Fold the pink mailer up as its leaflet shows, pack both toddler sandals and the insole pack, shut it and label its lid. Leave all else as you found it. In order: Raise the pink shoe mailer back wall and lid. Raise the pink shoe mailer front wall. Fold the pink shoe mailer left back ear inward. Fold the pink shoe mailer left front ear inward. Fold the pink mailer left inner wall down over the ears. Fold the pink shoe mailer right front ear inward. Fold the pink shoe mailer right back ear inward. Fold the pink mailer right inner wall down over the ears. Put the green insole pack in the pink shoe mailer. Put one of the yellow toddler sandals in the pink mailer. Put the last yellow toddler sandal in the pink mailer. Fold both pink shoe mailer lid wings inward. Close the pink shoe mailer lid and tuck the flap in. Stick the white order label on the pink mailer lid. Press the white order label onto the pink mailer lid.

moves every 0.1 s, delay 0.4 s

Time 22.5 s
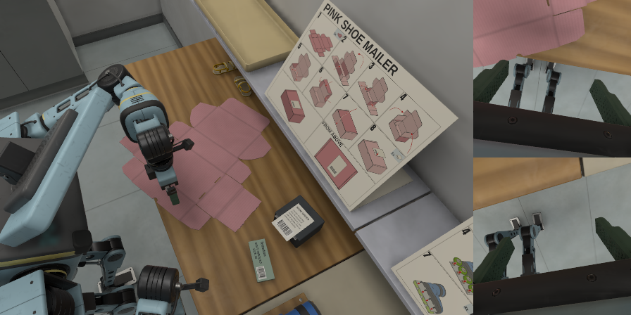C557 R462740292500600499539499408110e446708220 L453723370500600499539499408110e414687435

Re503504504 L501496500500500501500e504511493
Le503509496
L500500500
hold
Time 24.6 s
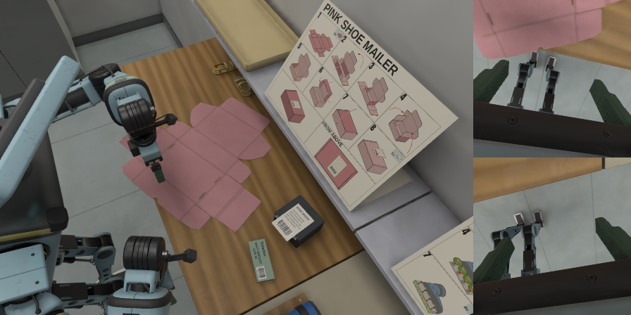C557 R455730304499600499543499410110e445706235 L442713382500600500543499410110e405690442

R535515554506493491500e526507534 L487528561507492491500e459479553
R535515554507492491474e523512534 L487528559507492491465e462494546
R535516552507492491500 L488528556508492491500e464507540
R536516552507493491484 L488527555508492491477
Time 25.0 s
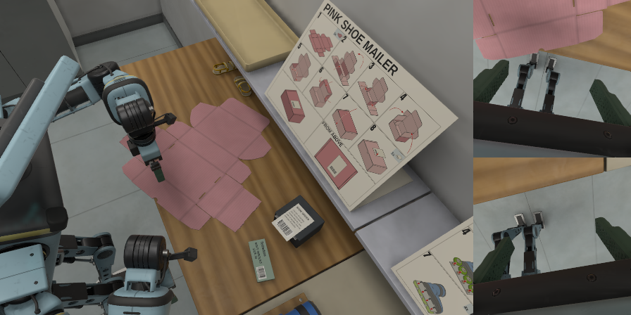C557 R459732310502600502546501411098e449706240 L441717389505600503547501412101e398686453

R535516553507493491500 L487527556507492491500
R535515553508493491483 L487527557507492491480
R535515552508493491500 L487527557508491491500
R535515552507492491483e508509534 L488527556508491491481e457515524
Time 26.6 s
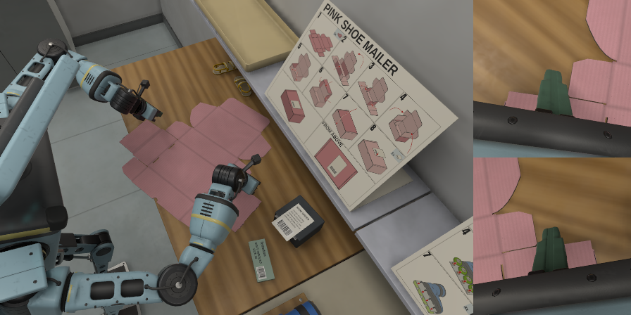C557 R516761395535583544578500437000e464724302 L426763473536582544578500437000e342705489

R500501500 L500502500
R501510501 L500509502
R502519501 L500517504
R502524501 L500522503
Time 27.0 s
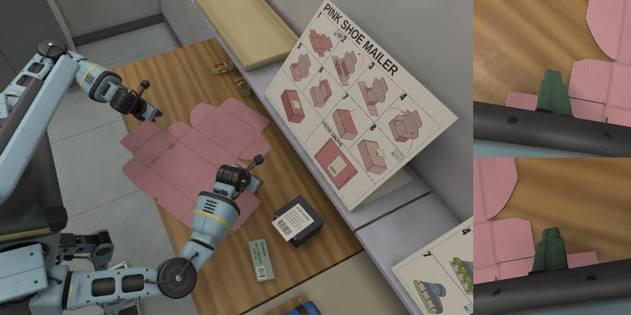C557 R518764397536582544578500437000e463725305 L426763473536582544578500437000e342705489

R501522501 L500521501
R500516500 L500516500
R499511500 L500510500
R500508500 L500507500
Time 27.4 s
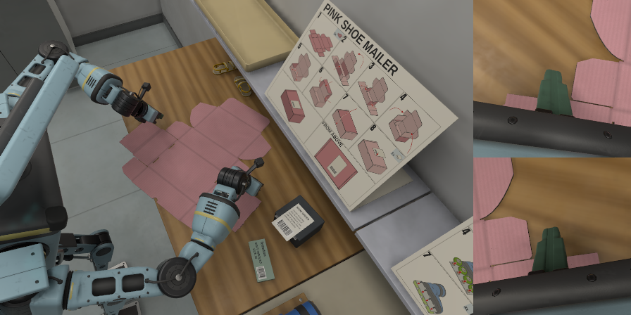C557 R519771398536582544578500437000e462728306 L426769474536582544578500437000e342707488

R500509500 L500507500
L500506501e501499500
R500510500 L500506501500500500500
hold
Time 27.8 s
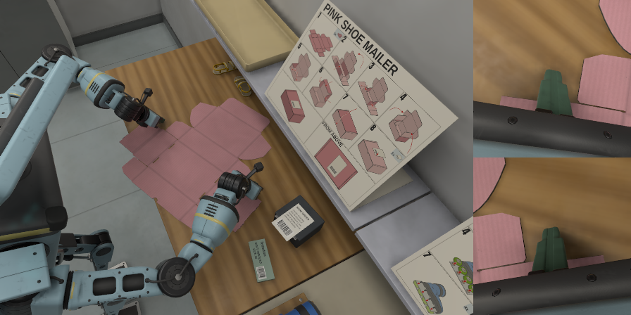C557 R518776398536582545578500437000e461730306 L426774474536582544578500437000e343710488

hold
R492506489499505502500e502502486 L507504498499510501500
R484503479499509502500e503503473 L516502495499519501500
R479502473499510501500 L527501498499523501500
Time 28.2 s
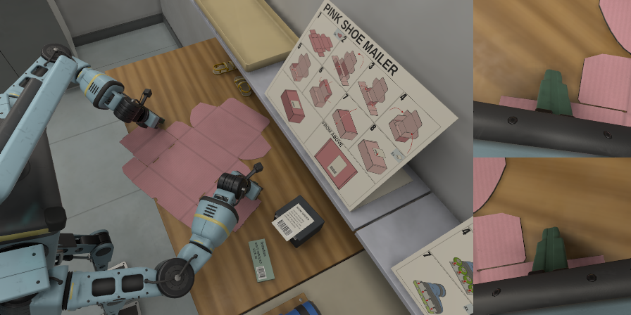C557 R518776398537581545578500437000e461731306 L426774474537581545578500437000e343709488

R479502472499511501500 L534501504500523500500
R480502473500511501500 L528501505500518499500
R479502474499510501500 L521501505500513499500
R479502474499510501500 L512501503500507500500
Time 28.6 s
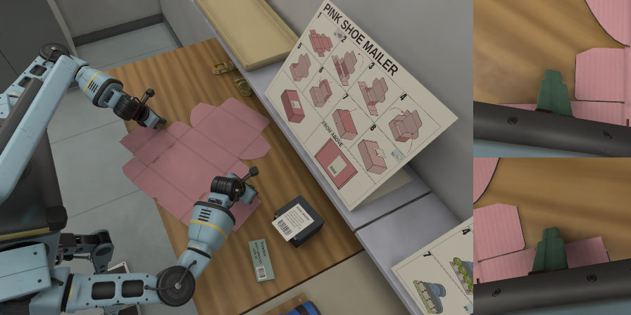C557 R514776393540581542572500431000e462731301 L430774473543582537565500424000e341709488

R479502473499511501500
R479502473500511501500e496502480
R479502474499510502500
R483502479499508501500
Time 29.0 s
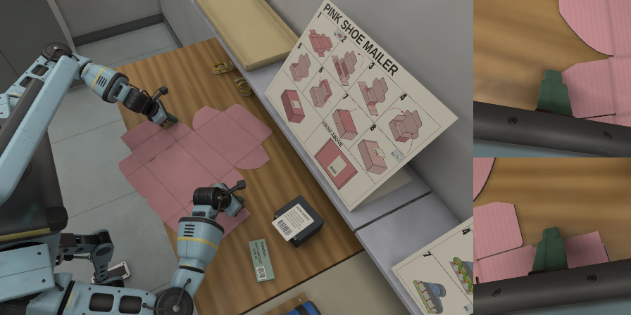C557 R504776379547581534559500419000e460735286 L441774475551582526544501410000e344708488

R489500486500506501500 L500499500
R497488495 L502487503
R498475503498500498500 L507474505498501499500e499487501
R475479506494492485500 L518478502488504497500
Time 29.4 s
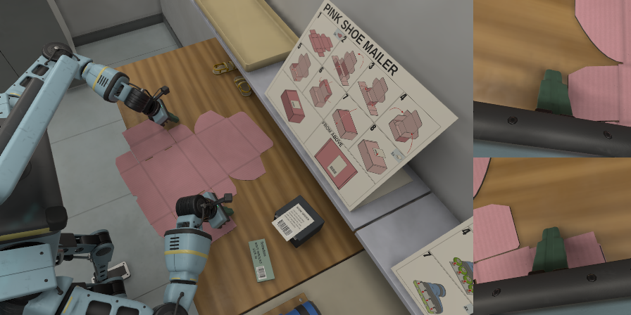C557 R496776370551582528547500412000e459736279 L441774474551582525544500410000e344708488

R449492506489485473500 L528488498477507495531
R436496506487484467500e497512519 L531491497473509493500
R437493508487486466500e498512531 L530490497474509491540e506515498
R452494506491491474500e497510530 L522492498480506491540e504520498
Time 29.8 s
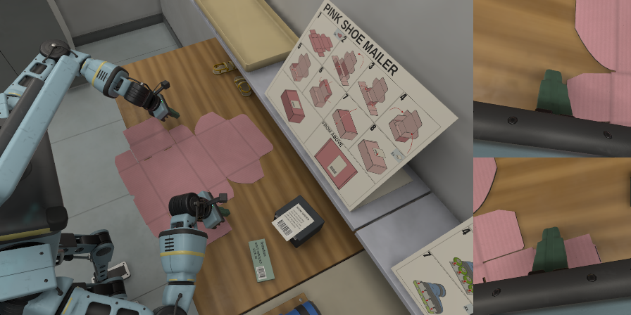C557 R490768368558578525548493413000e459735278 L445767475553583518541493409000e344704488

R468498503494495484500e497508523 L513496499487504494534e503518497
R476500501495496488500 L510496498490504496500e504515497
R477500501495496488500 L509497497491504496500e505515497
R477499503495496489500e489518514 L509497499491503496500e506515496
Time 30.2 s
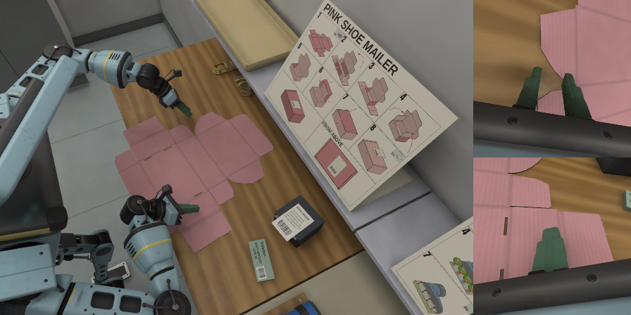C557 R466766371580552528553457427000e458739286 L456763475562577484529459414036e346707488

R474499502494495487510e473541501 L510498499489503496531e508517495
R464499498492492482508e462550494 L513496498485504493500
R453498495491490477500e463542496 L516497498482505491500
R445497496490485473509e468531493 L515498499483505491519
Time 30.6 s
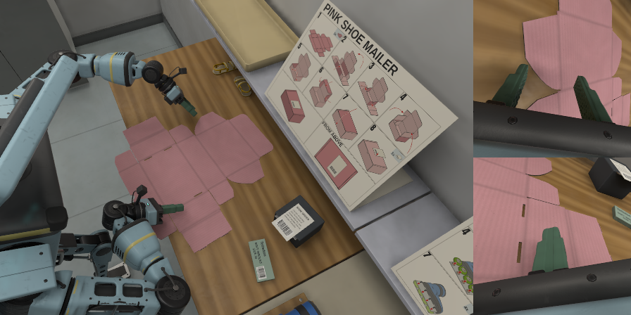C557 R454766372588537530547441435000e455745296 L461761474566568467520443421063e349716486

R439500497487479471500e471526482 L512501498485504492500
R444508500482474471515e476519468 L508502498489502494500
R456520505477473472500e485508460
R474527508477477476511e499496470
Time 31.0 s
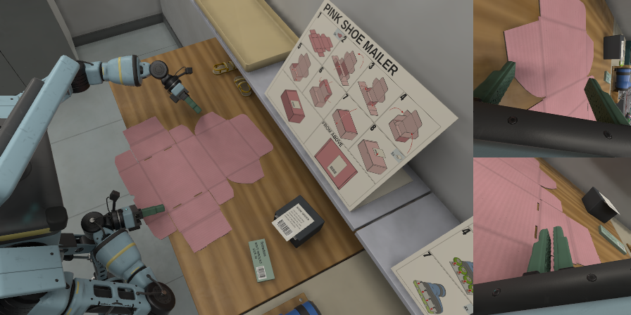C557 R435765371590512542534420451014e440763294 L467760474570550448507423436108e355725482

R490527508480483482500e511489485
R500520507486490489500
R502510503
L500500500
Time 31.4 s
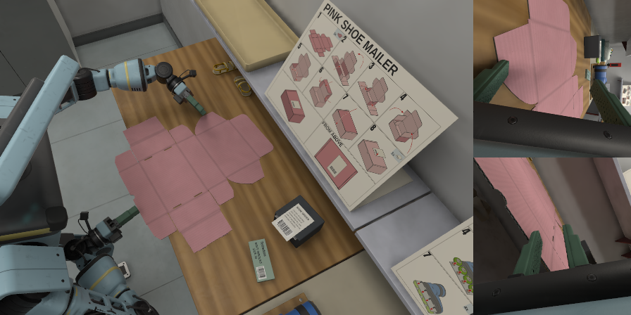C557 R416770371573498569513402483036e433768283 L469760473571540442502417444110e358729479

hold
hold
R509500506500495500500 L488500500500496500500
R517500511500490500485 L475500500500493500500
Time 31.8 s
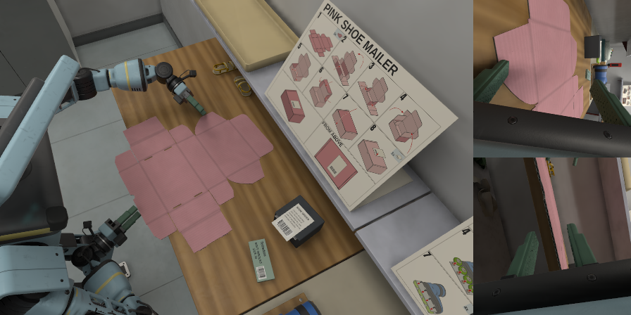C557 R415777373563500577500400500040e436765279 L469760473571540442502417444110e358729479

R516500510500491500500 L469500500500492500500
R511500507500494500466 L472500499500492500500
R506500504500497500500 L483500499
hold
L500500499
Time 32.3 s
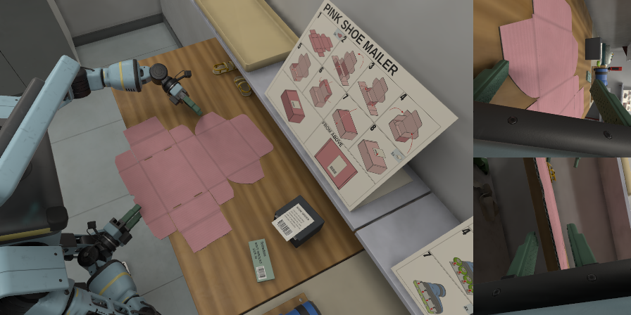C557 R420777377556500583500400500027e442759277 L462760473575541448506417444110e345728483

R500500500
R500498500503499502500e502498501
R500495500506499504500 L502500499
R500494500508500506500 L512500493
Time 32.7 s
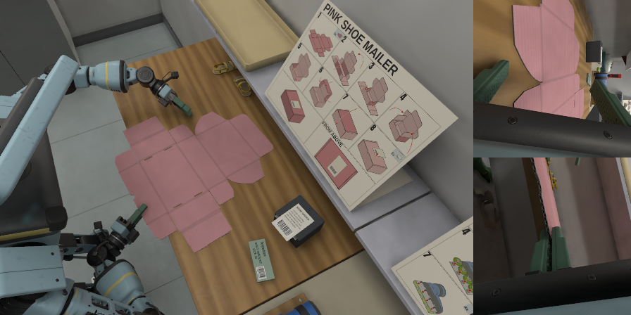C557 R422776378553500585500400500003e443757277 L456760473578541452509417444110e339727485

R500494499508500506500 L523500487
R501497499505500503500 L528500483
L528500483
L527500483e525501493
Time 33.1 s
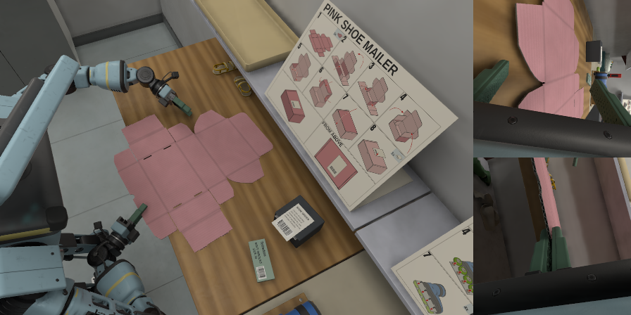C557 R422776378552498585503400496003e444757277 L457760472578541452509417444110e339727485

L526500484e524498493
R500501500499500500500 L522500487
R500503500497500498500 L515500491
R499504501495500497500 L507500495
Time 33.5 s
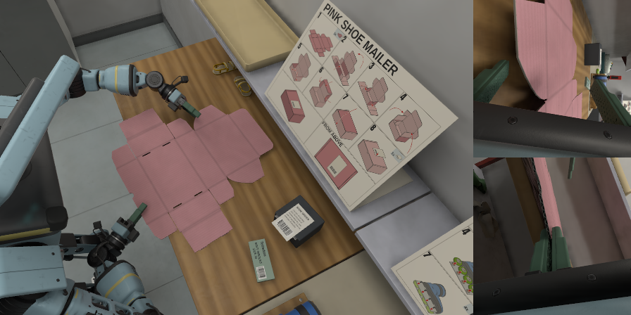C557 R422774378553494585507401489003e443757276 L468760466577541452509417445110e349729482

R498504501495499497537 L502500498
R499503501
hold
hold
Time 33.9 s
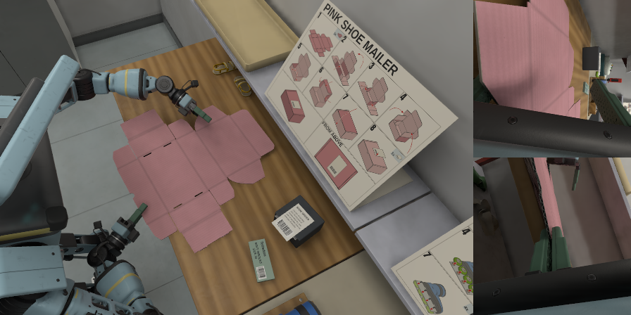C557 R423775378554496584505400492003e443758276 L477760460577541452509417445110e359729479

hold
R500500500499500500500
R498500496e502499500
R488501480498500498500e498500489
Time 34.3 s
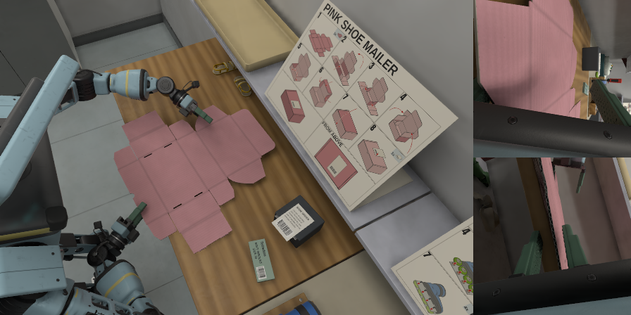C557 R422776378553498585503400496035e443757276 L478760460578541452509417445110e359729479

R479501467498501500495e490503480
R481489478507507514500e482514491
R490477498518514528495e476525510
R497475510523518535500e472530523
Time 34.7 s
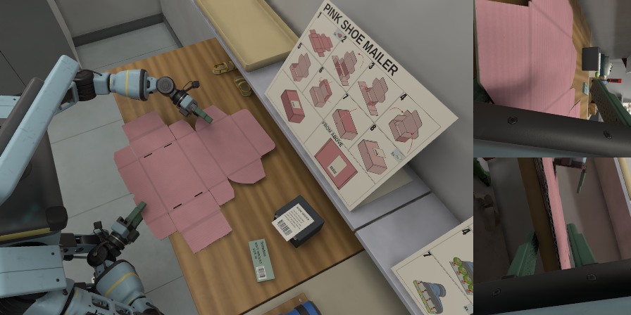C557 R422776377553499585503400497040e444757276 L478760460578541452509417445110e359729479

R502479514523518537500e471528527
R511487518523518537500e474523528
R519495522523518537500e477518529
R521498525524518537500e477516529
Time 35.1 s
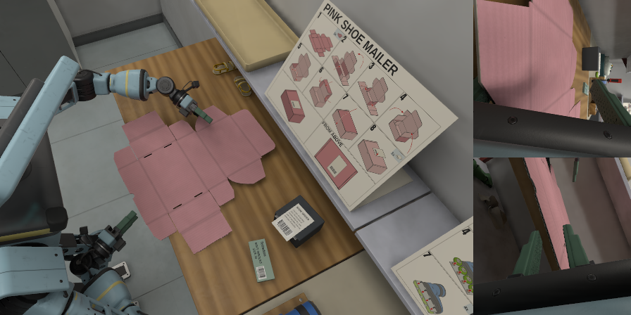C557 R415771369561501579522404485030e437763273 L477760459578541452509417445110e359729479

R522500526523517535505e478513528
R527503528518514528500e487507525
R534507530513510521505e497501522
R538509532510507516500e502498520
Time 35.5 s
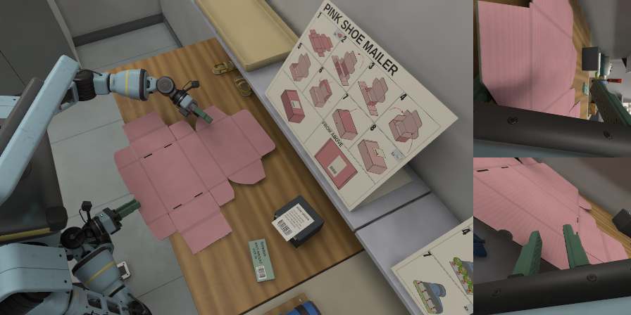C557 R419765377577516562558440444030e425773286 L477760460578541452509417445110e359729479

R537510531508506513500e503496518
R523513519505503508500e502498509
R508516506e500501498
R500518500e498502493
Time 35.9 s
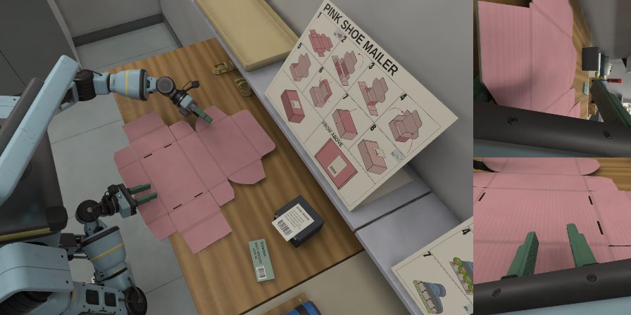C557 R431767390578535552559486420040e419776297 L477760460578541452509417445110e359729479

R499516500
R500513500
hold
hold
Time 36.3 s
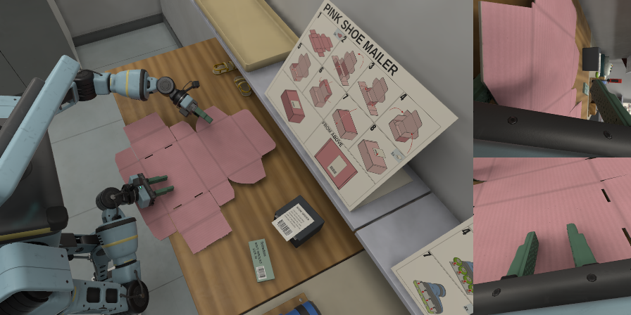C557 R442772398576541550555501416040e420776301 L478761460578541452509417445110e359730479

hold
L505497498500501500500
L508493495499502500500
L505485495498503500500
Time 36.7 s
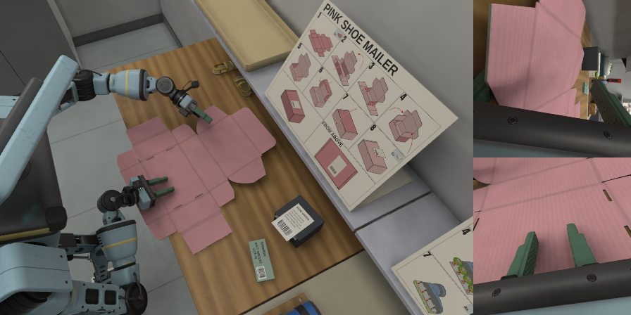C557 R442774398577538551555501416040e419776300 L477760460578540452509417445110e359729479

L500477497498502499500
L495471498497502499500
L490469497495503499500
L486465496490504498500e488490508
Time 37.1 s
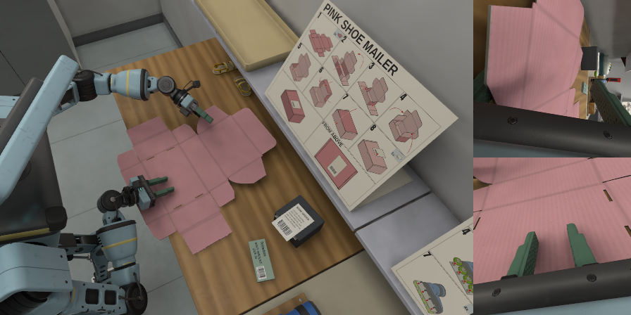C557 R442774398577538551555500416040e419776300 L479759459577540450508417445110e360729478

L481462495486507497500e487495506
L475462493481509496500
L470464492477510495500
L465469490473511492500e481532493
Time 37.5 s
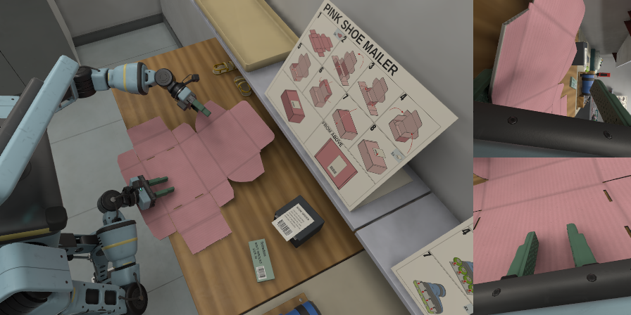C557 R442774398577538551555500416040e419776300 L476748457576536446505414449110e358726480

L461474490471511490500e481545486
L459482486477510493500e477542485
L458487481485508496500e473534486
L460494477493506501500e470526488
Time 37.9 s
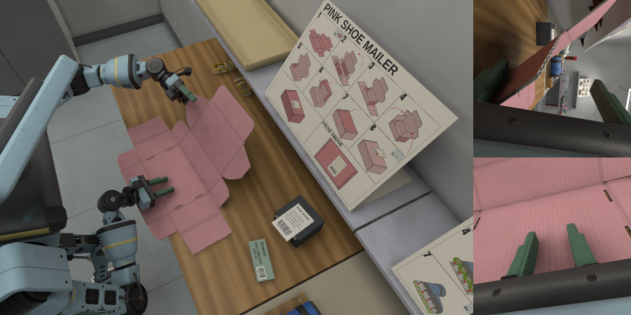C557 R442774398577538551555500416040e419776300 L463729454568510428493402480110e349731481

L462501475499505505500e469519491
L465508474505504508500e469505498
L468512473510504510500
L472516474512503511500
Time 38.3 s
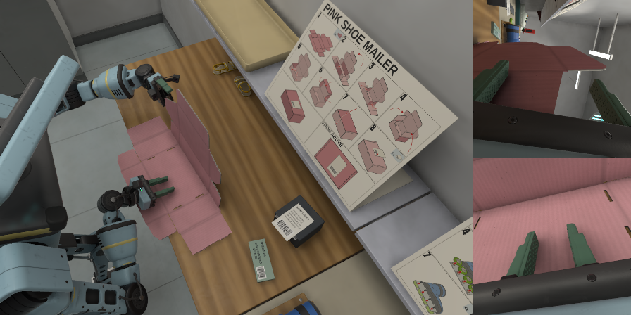C557 R442774398577538551555500416040e419776300 L447722448559483421483402509110e340744477

L476520476511503511500
L481520481508502508500
L485518486506502505500
L491512492504501503500
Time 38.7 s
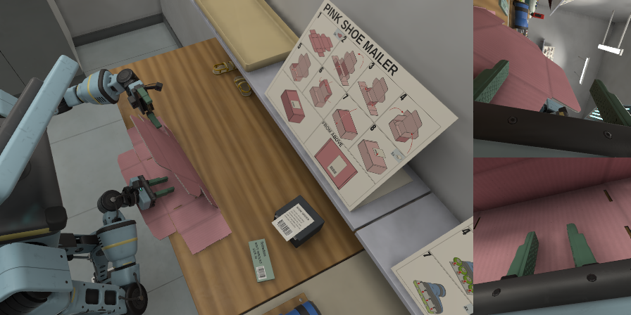C557 R442774398577538551555500416040e419776300 L431724437556495417494400503110e326746476

L497506497
L502499502499501501500
L507492506497501499500
L515485513494499496500
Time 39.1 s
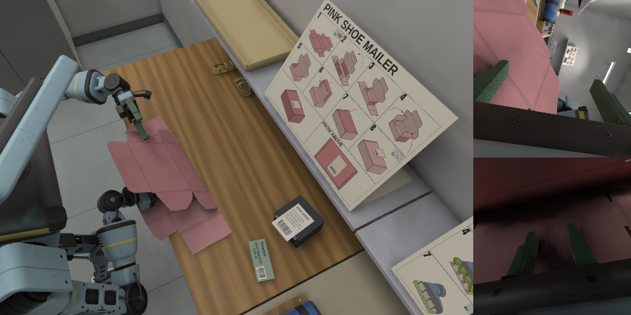C557 R442774398577538551555500416040e419776300 L422733428553514416507401488110e317739479

L522480520491498493500
L530479527488497489500
L534482530487497488500e533523487
L537488530489497489500e537517488
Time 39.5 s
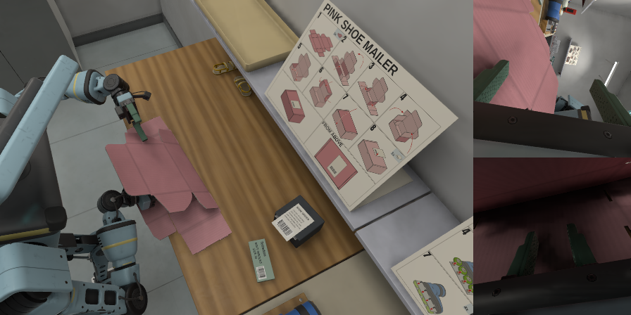C557 R442774398577538551555500416040e419776300 L423731429553511416505401490110e319741479

L538495528493496492500
L539501526498495495500
R499510498 L539506522503495498500
R496496494497500501500 L538510516511494502500
